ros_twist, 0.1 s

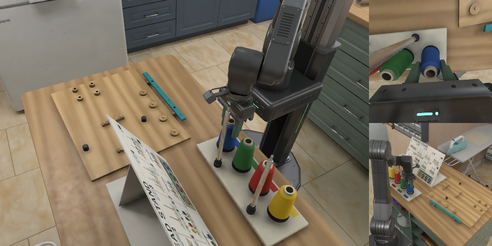R 444 212 114, 1 0 -100, -7 -100 0, 45. Base. Camera 902 659 764, -38 -58 -72, -86 52 4

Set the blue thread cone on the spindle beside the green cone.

twist: {linear: {x: 0.001, y: 0.000, z: 0.004}, angular: {x: 0.00, y: 0.00, z: 0.00}}
gripper: {position: 0.061}
cmd_vel: {linear: {x: 0.000, y: 0.000}, angular: {z: 0.00}}
